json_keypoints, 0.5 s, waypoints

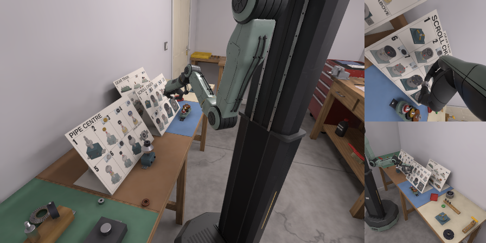R 49 -567 185, -32 -37 -87, 71 -70 3, 7, tips 22 37 129, 24 72 131, 8 54 76, -13 52 68. Base. Camera 549 441 654, -43 -76 -49, -88 47 3
{"arm": {"points": [87.4, -523.1, 289.5, 39.3, -557.6, 184.2, 58.4, -576.4, 185.0], "thumb": [22.1, 36.8, 128.8], "index": [24.0, 71.6, 130.9], "middle": [8.0, 53.9, 75.6], "ring": [-13.4, 51.6, 67.6]}, "base": [0.0, 0.0, 0.000]}

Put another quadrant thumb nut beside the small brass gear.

{"arm": {"points": [-29.9, -602.1, 223.4, -77.0, -637.5, 118.3, -63.3, -652.1, 119.0], "thumb": [22.7, 44.3, 126.0], "index": [25.1, 64.6, 127.4], "middle": [8.0, 54.1, 76.2], "ring": [-13.4, 51.7, 67.5]}, "base": [-0.1, 0.0, 0.000]}
